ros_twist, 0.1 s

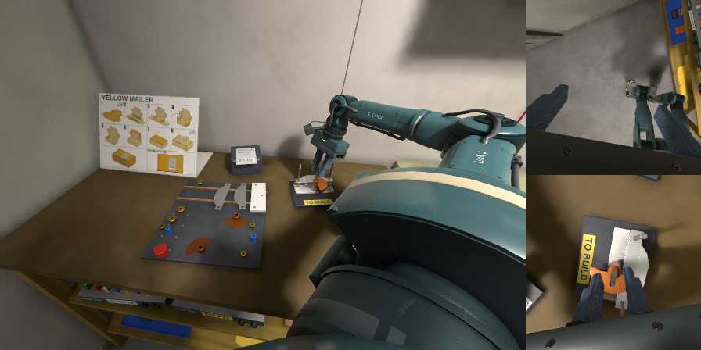R 322 -598 102, 9 20 -98, 93 -38 1, 26. L 402 420 359, 0 0 -100, 0 -100 0, 110. Base. Head -48 37. Camera 88 -65 499, 53 -59 -60, -74 -67 0

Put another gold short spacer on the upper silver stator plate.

right_twist: {linear: {x: 0.029, y: 0.137, z: 0.119}, angular: {x: 0.00, y: 0.00, z: 0.00}}
right_gripper: {position: 0.026}
left_twist: {linear: {x: 0.000, y: 0.000, z: 0.000}, angular: {x: 0.00, y: 0.00, z: 0.00}}
left_gripper: {position: 0.110}
cmd_vel: {linear: {x: 0.000, y: 0.000}, angular: {z: 0.00}}
head: {pan: 0.00, tilt: 0.00}
